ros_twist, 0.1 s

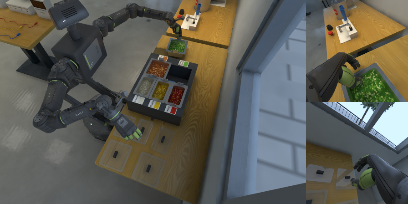R 561 -403 252, 26 1 -96, 88 -41 24, 30, tips 15 24 124, 24 69 125, 6 69 125, -10 40 66, -22 39 60. L 530 613 86, 36 -22 -91, -5 -98 21, 29, tips 15 -25 124, 23 -69 125, 7 -69 125, -10 -40 66, -21 -39 60. Base. Camera 762 -688 1065, -19 51 -84, 94 34 -1

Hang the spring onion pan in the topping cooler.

right_twist: {linear: {x: 0.000, y: 0.000, z: 0.000}, angular: {x: 0.00, y: 0.00, z: 0.00}}
right_gripper: {position: 0.030}
right_thumb: {thumb_x: 0.000, thumb_y: 0.000, thumb_z: 0.000}
right_index: {index_x: 0.000, index_y: 0.000, index_z: 0.000}
right_middle: {middle_x: 0.000, middle_y: 0.000, middle_z: 0.000}
right_ring: {ring_x: 0.000, ring_y: 0.000, ring_z: 0.000}
right_little: {little_x: 0.000, little_y: 0.000, little_z: 0.000}
left_twist: {linear: {x: -0.007, y: 0.004, z: -0.009}, angular: {x: 0.00, y: 0.00, z: 0.00}}
left_gripper: {position: 0.030}
left_thumb: {thumb_x: 0.000, thumb_y: 0.000, thumb_z: 0.000}
left_index: {index_x: 0.000, index_y: 0.000, index_z: 0.000}
left_middle: {middle_x: 0.000, middle_y: 0.000, middle_z: 0.000}
left_ring: {ring_x: 0.000, ring_y: 0.000, ring_z: 0.000}
left_little: {little_x: 0.000, little_y: 0.000, little_z: 0.000}
cmd_vel: {linear: {x: 0.000, y: 0.000}, angular: {z: 0.00}}
